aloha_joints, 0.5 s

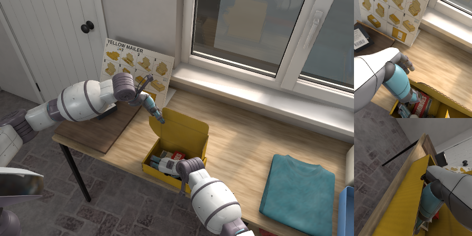R joints 82 50 -73 104 73 -41 -49, 717 -112 761, 42 -1 -91, 1 100 0, 119, tips 16 -36 137, 29 160 130, 5 154 136. L joints 93 31 -57 98 56 -87 114, 818 7 982, 2 -67 -74, -65 -57 50, 72, tips 21 -12 153, 30 -104 155, 6 -104 154. Torso joints 421. Base. Camera 101 -394 1895, 61 27 -75, 43 -90 3
[1.616, 0.541, -0.999, 1.709, 0.974, -1.516, 1.982, 0.60, 0.021, -0.012, 0.153, 0.030, -0.104, 0.155, 0.006, -0.104, 0.154, 1.433, 0.867, -1.280, 1.822, 1.268, -0.723, -0.855, 1.00, 0.016, -0.036, 0.137, 0.029, 0.160, 0.130, 0.005, 0.154, 0.136, 0.421, 0.000, 0.000, 0.000]

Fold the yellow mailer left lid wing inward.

[1.637, 0.481, -0.978, 1.618, 1.067, -1.688, 2.192, 0.61, 0.022, -0.012, 0.153, 0.030, -0.104, 0.155, 0.006, -0.104, 0.154, 1.424, 0.864, -1.283, 1.806, 1.272, -0.709, -0.867, 1.00, 0.021, -0.024, 0.145, 0.030, 0.152, 0.135, 0.005, 0.152, 0.137, 0.421, 0.000, 0.000, 0.001]
